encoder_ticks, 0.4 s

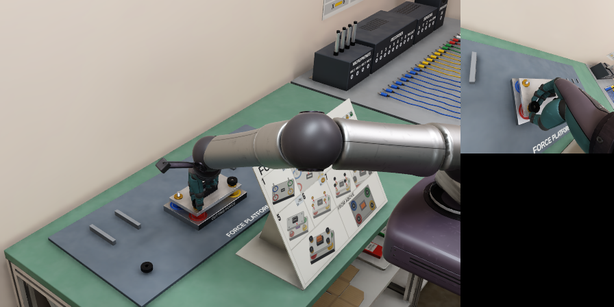R joints -57 75 -56 84 37 29 49, 629 140 71, 0 0 -100, 75 -66 -1, 21, tips 15 28 124, 24 64 125, 7 64 125, -10 40 60, -21 39 54. Torso joints 773. Base. Camera -165 1018 951, 53 -67 -53, -78 -62 1
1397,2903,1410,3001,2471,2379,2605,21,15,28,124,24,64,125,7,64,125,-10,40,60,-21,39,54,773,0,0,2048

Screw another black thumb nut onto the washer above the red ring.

1486,3059,1263,2657,2489,2952,3223,6,16,41,121,23,57,123,6,58,123,-10,41,57,-21,40,52,774,0,0,2048
